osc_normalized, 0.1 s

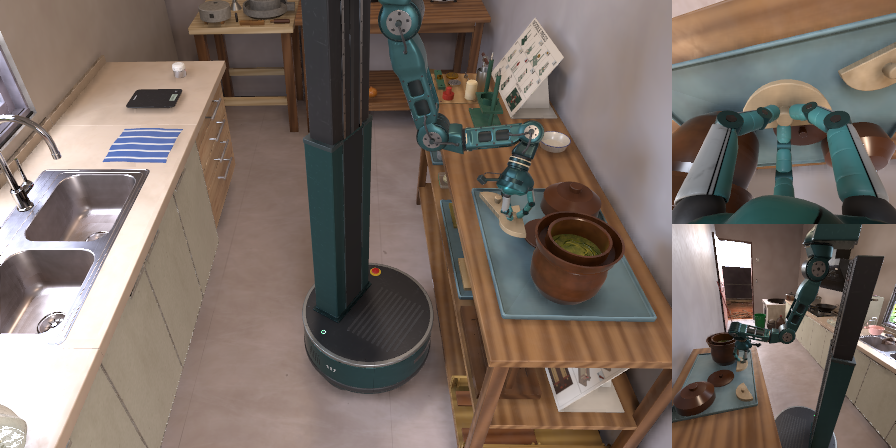R 445 78 120, 14 3 -99, 15 99 5, 15, tips 0 -15 152, 14 8 152, -14 8 152. Base. Camera 711 -1179 1127, -44 61 -66, 82 57 -3

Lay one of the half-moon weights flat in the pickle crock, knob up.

[0.002, 0.006, 0.113, -0.024, -0.014, 0.170, 1.00, 0.000, 0.000, 0.000, 0.000, 0.000, 0.000, 0.000, 0.000, 0.000, 0.000, 0.000, 0.000]
